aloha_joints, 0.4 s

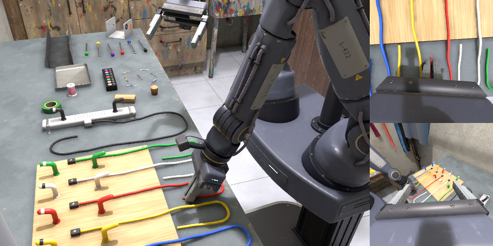R joints 24 -20 -4 132 56 57 67, 353 -203 311, 62 66 -41, 74 -67 4, 110. L joints -46 48 -24 128 45 -9 150, 399 46 15, 39 -9 -92, -22 -97 0, 5. Torso joints 452. Camera 624 584 639, -30 -76 -58, -93 36 0
[-0.807, 0.830, -0.414, 2.235, 0.779, -0.155, 2.613, 0.05, 0.423, -0.350, -0.062, 2.296, 0.986, 1.000, 1.175, 1.00, 0.452]

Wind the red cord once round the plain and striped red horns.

[-0.938, 0.799, -0.569, 2.213, 0.830, -0.023, 2.578, 0.00, 0.423, -0.350, -0.062, 2.296, 0.986, 1.000, 1.175, 1.00, 0.452]
